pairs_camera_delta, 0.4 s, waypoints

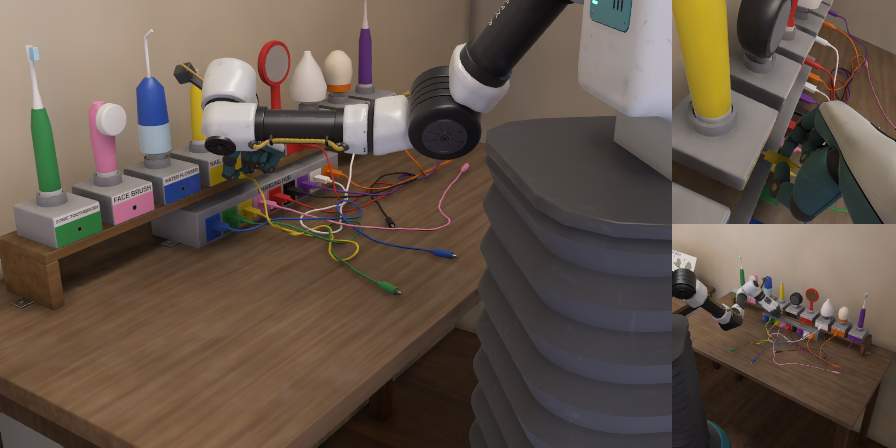R -159 -75 1360, -27 81 52, 55 -31 77, 0, tips 17 34 107, 19 53 109, 6 45 62, -10 43 55, -22 42 50. Base. Camera 533, -1 -93 -38

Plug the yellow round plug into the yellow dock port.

position x=-7 y=-4 z=+1 rotation rx=+0.2 ry=-0.3 rz=+0.3 thumb thumb_x=+5 thumb_y=+27 thumb_z=-20 index index_x=+7 index_y=-27 index_z=-25 middle middle_x=+0 middle_y=+0 middle_z=+0 ring ring_x=+0 ring_y=+0 ring_z=+0 little little_x=+1 little_y=-1 little_z=+0 | base forward=+0 left=+0 turn_left=+0.0
